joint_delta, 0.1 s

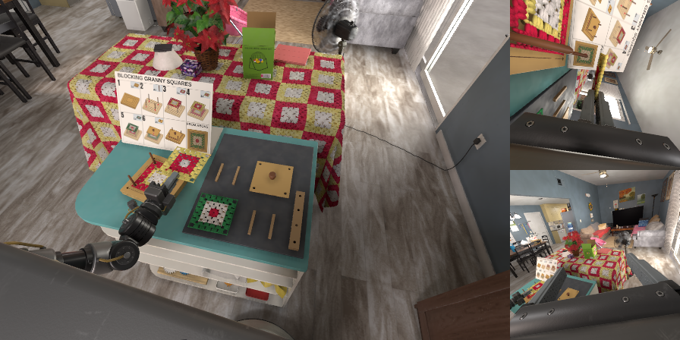R joints -1 63 50 131 -57 6 -88, 466 -423 1402, 86 50 -7, 51 -86 6, 110. L joints 4 48 -59 87 52 -2 -39, 518 415 926, 100 -3 -7, 7 0 100, 5. Torso joints 896. Base. Camera 123 21 1585, 59 17 -79, 27 -96 0

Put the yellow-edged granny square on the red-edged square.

R500500499500500499500500 L482550504454499562583495 B500500500
